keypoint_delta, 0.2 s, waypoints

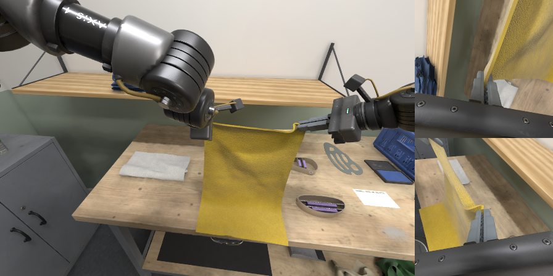R 272 242 411, -58 55 60, 45 -39 80, 3. L 4 254 441, 17 63 75, -4 77 -64, 3. Base. Head 6 34. Camera 732, 0 57 82, 100 0 0

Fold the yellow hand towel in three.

R500525517508494514504496505 L502527518501488509500494502 B500500500
